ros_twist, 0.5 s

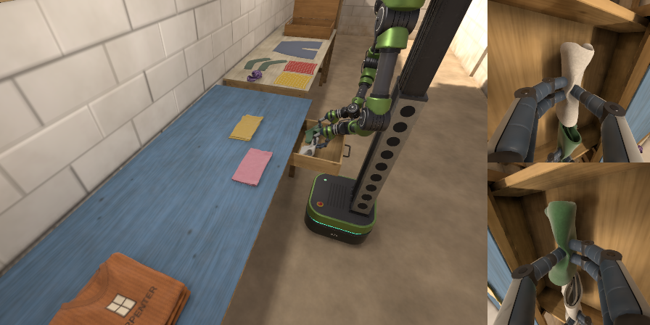R 269 -83 766, 46 0 -89, -89 0 -46, 2, tips 0 -12 144, 12 8 146, -12 7 145. L 269 108 766, 45 0 -89, 89 0 45, 3, tips 0 10 143, 12 -10 146, -12 -10 145. Base. Camera 211 1416 1725, 29 -69 -67, -93 -38 -2

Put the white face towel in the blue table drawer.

right_twist: {linear: {x: -0.004, y: -0.002, z: -0.004}, angular: {x: 0.00, y: 0.00, z: 0.00}}
right_gripper: {position: 0.000}
right_thumb: {thumb_x: 0.000, thumb_y: 0.000, thumb_z: 0.000}
right_index: {index_x: 0.000, index_y: 0.000, index_z: 0.000}
right_middle: {middle_x: 0.000, middle_y: 0.000, middle_z: 0.000}
left_twist: {linear: {x: -0.005, y: -0.001, z: -0.004}, angular: {x: 0.00, y: 0.00, z: 0.00}}
left_gripper: {position: 0.000}
left_thumb: {thumb_x: 0.000, thumb_y: 0.000, thumb_z: 0.000}
left_index: {index_x: 0.000, index_y: 0.000, index_z: 0.000}
left_middle: {middle_x: 0.000, middle_y: 0.000, middle_z: 0.000}
cmd_vel: {linear: {x: 0.000, y: 0.000}, angular: {z: 0.000}}
